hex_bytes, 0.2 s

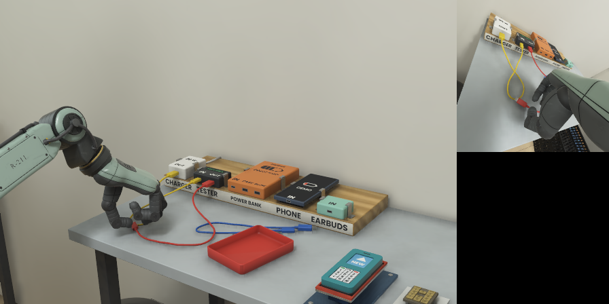R -201 528 1107, 0 100 0, 94 0 33, 6, tips 22 38 128, 24 75 131, 8 52 90, -13 48 79. Base. Camera 543, -1 32 95, 100 3 0

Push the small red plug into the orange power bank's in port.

8117F885A80E8007ECF1F800800800800800800800800800800800800800800800
